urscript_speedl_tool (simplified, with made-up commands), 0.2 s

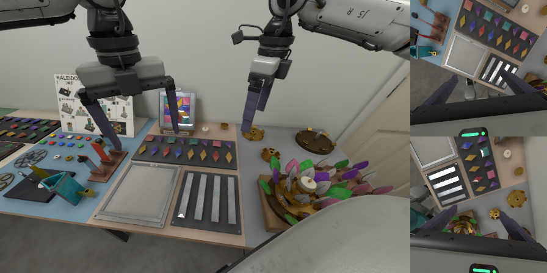R 151 230 357, 0 100 0, 56 0 83, 128. L -141 222 259, 0 100 0, 90 0 45, 128. Base. Camera 477, 0 66 75, 100 0 0

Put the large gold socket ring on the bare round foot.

right: speedl(in_tool([0.000, 0.000, 0.000, 0.00, 0.00, 0.00]), a=5)
right: rq_move(0)
left: speedl(in_tool([0.000, 0.000, 0.000, 0.00, 0.00, 0.00]), a=5)
left: rq_move(0)
set_base([0.145, -0.006, -0.61])
